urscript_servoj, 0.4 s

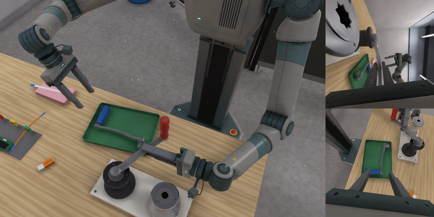R joints 45 58 -37 104 -86 95 -61, 540 -333 183, -6 43 -90, 99 15 0, 70. L joints 23 15 -23 87 -77 64 20, 601 -35 141, 9 -99 -5, 9 -4 100, 17. Torso joints 771. Camera 935 207 905, -53 -29 -80, -47 88 0
servoj([0.7855, 1.0139, -0.6506, 1.8186, -1.5019, 1.6530, -1.0707]) # right
rq_move(116) # right
servoj([0.3961, 0.2603, -0.4046, 1.5182, -1.3399, 1.1171, 0.3449]) # left
rq_move(221) # left
set_torso([0.771])

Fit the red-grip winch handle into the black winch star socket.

servoj([0.3959, 0.2697, -0.4039, 1.5199, -1.3375, 1.1209, 0.3585]) # left
rq_move(184) # left
